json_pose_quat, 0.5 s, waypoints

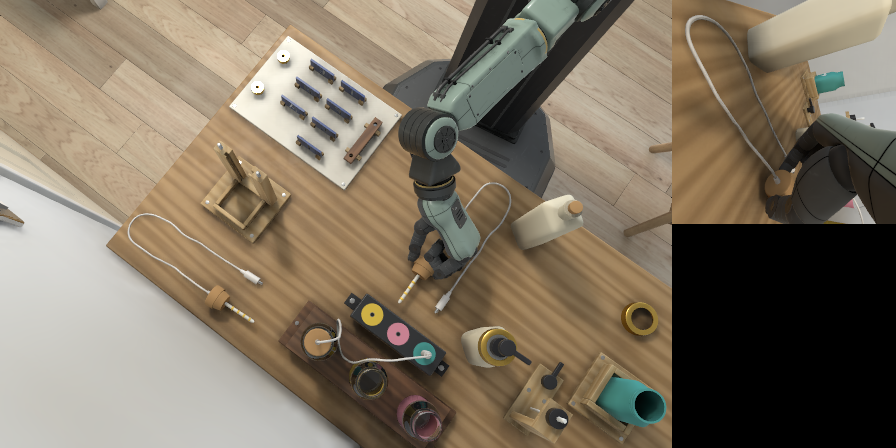R 482 17 27, 58 -10 -81, 17 99 0, 17, tips 19 30 149, 20 80 150, 8 52 80, -13 49 72. Camera 669 -71 1032, -17 -9 -98, -46 89 0
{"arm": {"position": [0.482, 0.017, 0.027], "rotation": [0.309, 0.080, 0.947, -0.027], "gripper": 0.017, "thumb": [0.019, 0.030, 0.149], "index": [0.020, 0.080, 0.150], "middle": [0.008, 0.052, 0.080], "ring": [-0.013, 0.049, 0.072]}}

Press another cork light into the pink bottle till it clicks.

{"arm": {"position": [0.483, 0.015, 0.093], "rotation": [0.276, 0.113, 0.954, -0.004], "gripper": 0.003, "thumb": [0.025, 0.072, 0.132], "index": [0.029, 0.038, 0.131], "middle": [0.008, 0.053, 0.076], "ring": [-0.013, 0.051, 0.068]}}
